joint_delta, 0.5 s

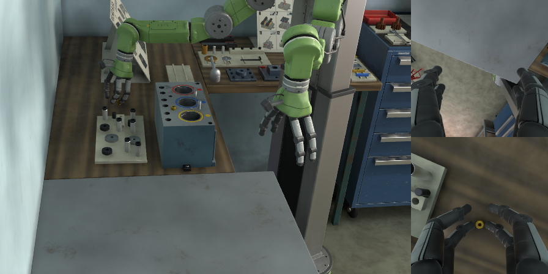R joints 28 -16 55 49 161 89 -146, 489 -381 31, 25 0 -97, 1 -100 0, 27, tips 18 -21 146, 18 22 146, -18 17 148, -18 -17 148. L joints 40 -8 92 32 66 -155 116, 417 480 292, 0 0 -100, 0 -100 0, 126, tips 18 74 147, 18 -74 147, -18 -74 147, -18 74 147. Torso joints 847. Base. Camera 1255 1392 1017, -47 -72 -51, -85 52 6

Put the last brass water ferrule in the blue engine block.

R500489519511490525493498t500500500i500499500m500505499r500495499 B500500500
